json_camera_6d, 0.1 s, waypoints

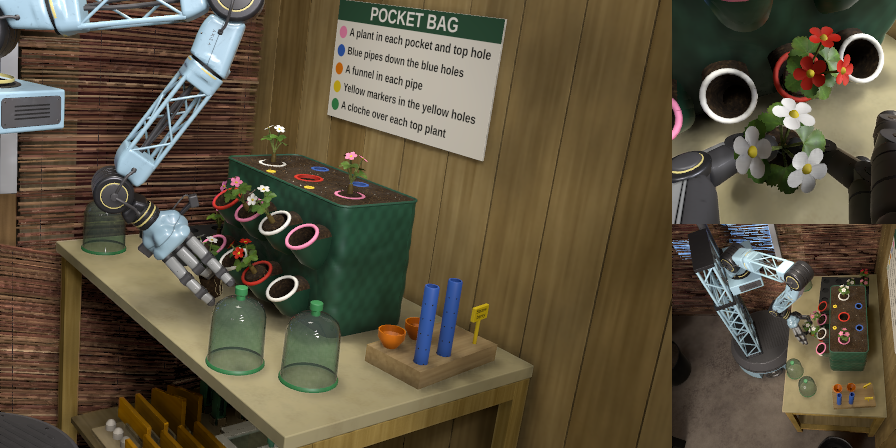R -274 98 1765, 64 61 47, 28 38 -88, 7, tips 0 -18 158, 30 106 172, 0 12 160, -30 94 176. Camera 682, 11 -96 -27
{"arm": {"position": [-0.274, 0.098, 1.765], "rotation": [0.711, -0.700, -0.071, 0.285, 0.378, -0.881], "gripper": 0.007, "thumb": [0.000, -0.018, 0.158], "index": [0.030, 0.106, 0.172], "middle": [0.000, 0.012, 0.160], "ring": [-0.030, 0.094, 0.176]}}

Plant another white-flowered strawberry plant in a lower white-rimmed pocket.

{"arm": {"position": [-0.267, 0.077, 1.699], "rotation": [0.537, -0.843, -0.022, 0.499, 0.338, -0.798], "gripper": 0.000, "thumb": [0.000, -0.015, 0.156], "index": [0.030, 0.108, 0.170], "middle": [0.000, 0.007, 0.157], "ring": [-0.030, 0.095, 0.176]}}
